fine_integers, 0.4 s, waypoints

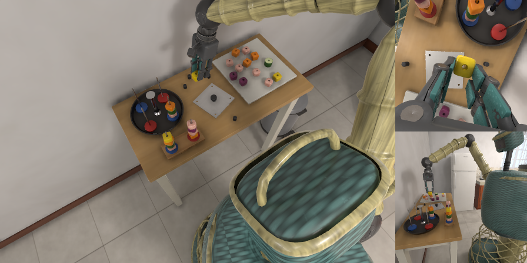R 656 63 181, -9 19 -98, 91 41 -1, 30. Base. Camera 50 148 905, 44 -3 -90, -19 -98 -6
65584,6298,18101,-16075,-24784,-1631,2957,0,0,0

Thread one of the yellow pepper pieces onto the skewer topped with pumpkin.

59410,18621,19543,-16049,-24755,-1703,2770,1,0,-2
